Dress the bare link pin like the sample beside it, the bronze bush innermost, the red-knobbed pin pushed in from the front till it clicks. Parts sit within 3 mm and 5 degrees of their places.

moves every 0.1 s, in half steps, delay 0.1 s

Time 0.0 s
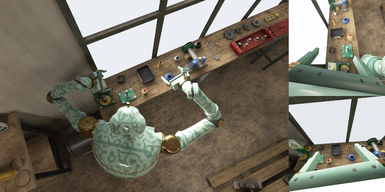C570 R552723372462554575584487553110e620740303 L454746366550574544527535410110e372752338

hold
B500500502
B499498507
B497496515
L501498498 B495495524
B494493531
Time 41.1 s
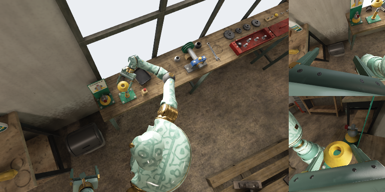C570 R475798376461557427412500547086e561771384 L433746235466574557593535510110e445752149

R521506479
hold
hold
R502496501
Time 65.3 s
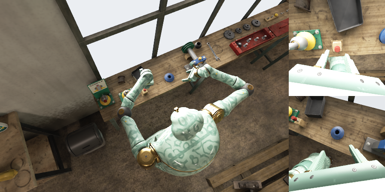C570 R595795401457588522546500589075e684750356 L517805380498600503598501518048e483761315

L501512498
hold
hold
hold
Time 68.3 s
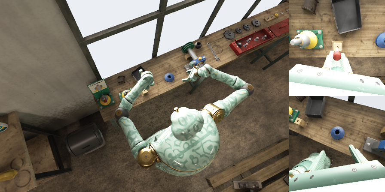C570 R595795401457588522545500589075e684750356 L516799378494599515597502524022e478759313

L484468477535496514500
L481484471535496514500
L479502466535494514500
L476512462537494515500
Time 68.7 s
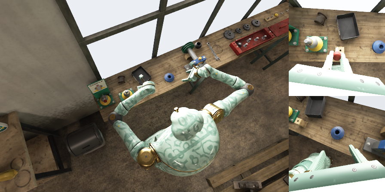C570 R595795401457588522545500589075e684750356 L512793373484590540596504529022e468759306

L475518459537494515500e467546449
L476520458537494515500
L477522456537494515500
L477520456537494515500
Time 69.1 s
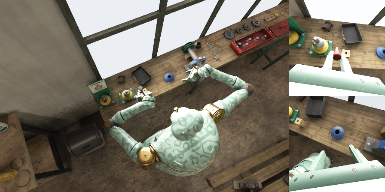C570 R595795401457588522545500589075e684750356 L507797365473574562594505534022e461768296

L475520455537494515500
L475518455537494515500
L475518455537496515500
L478518454537496515500
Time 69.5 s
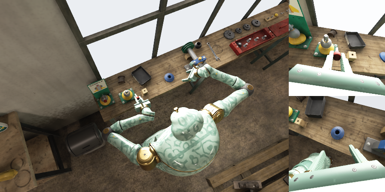C570 R595795401457588522545500589075e684750356 L502801355464552578592505539022e457776284

L478516454537494515500
L477516456537494515500
L474516470539494516500
L475514488539494516500
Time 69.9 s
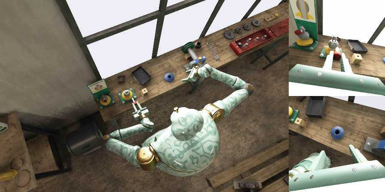C570 R595795401457588522545500589075e684750356 L497805346458526587590503543022e454782272

L477512511535496514500
L480510528530496512500
L481506535518498509500e508498521
L483504532507498503500e501490521
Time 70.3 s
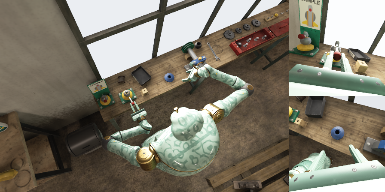C570 R595795401457588522546500589075e684750356 L493808349453501588588500547022e456785270

L489500519
L495500506
hold
L500498500
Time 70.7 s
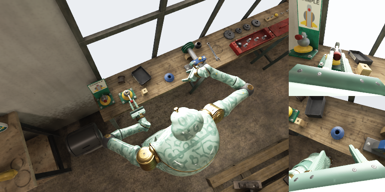C570 R595795401457588522545500589075e684750356 L491808353453500588588500547022e456784273

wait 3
L497500505500502500500
L492500512500504500500
L490498517
L490498515500504500500
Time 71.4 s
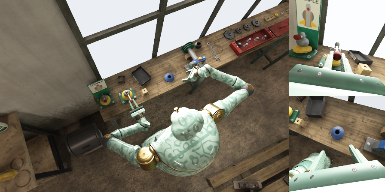C570 R595795401457588522545500589075e684750356 L490809354454500589589500546022e456783274

L493498514
L491500514
L491498518
L490498522
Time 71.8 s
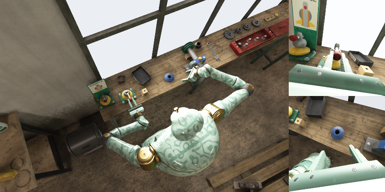C570 R595795401457588522546500589075e684750356 L488808358455500589589500545022e455781275

L488498525
L485500526
L485498528
L484498530
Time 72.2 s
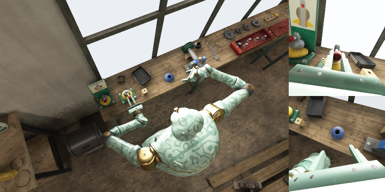C570 R595795401457588522545500589075e684750356 L486808362455500589589500545022e455779277

L479498539e500482522
L481498535
L489498524
L488498521
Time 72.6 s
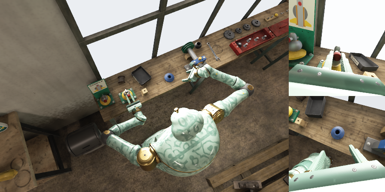C570 R595794401457588522545500589075e683750356 L484809365455500589589500545022e455777279

hold
hold
L493498514
L497498507
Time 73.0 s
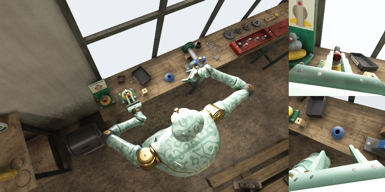C570 R596794401457587522545500589075e684750356 L484809365455500589589500545022e455777280

L502498501
L504498497
L504498495
hold
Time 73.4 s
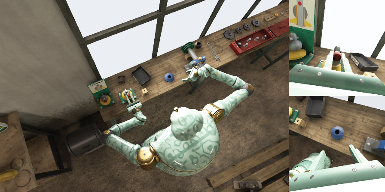C570 R595795402457588522546500589075e684750356 L484808365455500589589500545022e455778279

hold
L504498495500500500524
hold
hold
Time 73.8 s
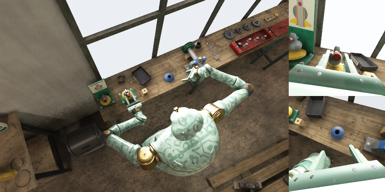C570 R595795401457588522546500589075e684750356 L485808365455500589589500545046e455778279

L500500500
L505498489
L515492467
L521488441500504500500
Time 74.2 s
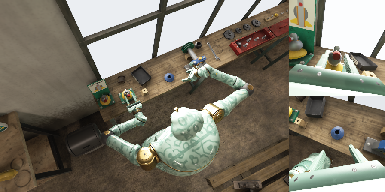C570 R595795401457588522545500589075e684750356 L486808363455500589589500545046e455778279

L522484420500512500500e474488452
L518480407500520500500e464470441
L512478404502522501500e459460432
L509482416502520501500e466462437
